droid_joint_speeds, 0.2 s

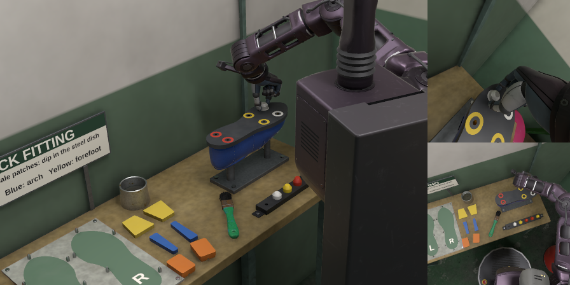R joints 107 5 -131 76 85 -78 127, 585 -67 161, 0 0 -100, 54 -84 1, 15, tips 13 20 105, 13 59 105, 6 38 52, -8 36 47, -19 34 42. Torso joints 701. Base. Camera -838 569 959, 82 -28 -50, -35 -93 -5

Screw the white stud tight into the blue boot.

[0.14, 0.50, 0.01, 0.78, -0.85, 0.79, -0.85, 0.78, 0.000, -0.005, 0.000, 0.000, 0.000, 0.000, 0.000, -0.005, 0.024, 0.000, -0.005, 0.012, 0.004, -0.004, 0.010, 0.001, 0.000, 0.000, 0.00]
